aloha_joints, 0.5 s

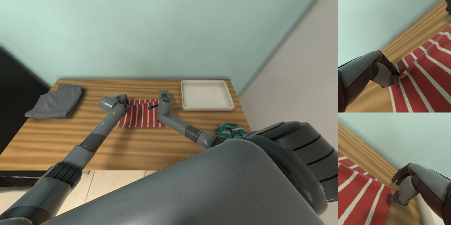R joints 8 14 -32 82 -38 -52 74, 614 -177 836, 32 -11 -94, 89 -31 34, 39, tips 17 19 123, 26 74 125, 6 75 124, -15 74 121. L joints 32 22 -46 71 17 -40 30, 670 78 828, 11 -4 -99, -93 35 -12, 0, tips 15 -37 123, 24 -49 125, 6 -49 125, -13 -48 121. Torso joints 746. Base. Head -22 58. Camera 114 -26 1487, 49 -20 -85, -38 -93 0
[0.553, 0.378, -0.800, 1.240, 0.302, -0.704, 0.530, 0.00, 0.015, -0.037, 0.123, 0.024, -0.049, 0.125, 0.006, -0.049, 0.125, -0.013, -0.048, 0.121, 0.142, 0.245, -0.555, 1.430, -0.664, -0.909, 1.289, 0.40, 0.017, 0.019, 0.123, 0.026, 0.074, 0.125, 0.006, 0.075, 0.124, -0.015, 0.074, 0.121, 0.746, 0.000, 0.000, 0.000, -0.385, 1.011]

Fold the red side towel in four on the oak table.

[0.546, 0.407, -0.824, 1.273, 0.319, -0.727, 0.547, 0.00, 0.023, -0.077, 0.101, 0.022, -0.025, 0.111, 0.006, -0.035, 0.117, -0.013, -0.048, 0.121, 0.143, 0.245, -0.555, 1.431, -0.663, -0.910, 1.288, 0.40, 0.017, 0.019, 0.123, 0.026, 0.074, 0.125, 0.006, 0.075, 0.124, -0.015, 0.075, 0.121, 0.746, 0.000, 0.000, 0.000, -0.383, 1.011]
